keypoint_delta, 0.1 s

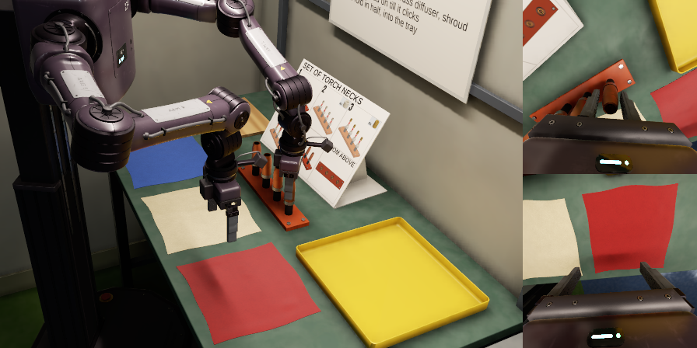R -61 809 1052, 0 100 0, 41 0 -91, 110. L 104 881 1285, 0 100 0, -19 0 -98, 38. Base. Camera 970, 2 54 84, 100 -3 0

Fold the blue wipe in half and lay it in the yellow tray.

R500500500501501500501500500 L500499499 B500500500
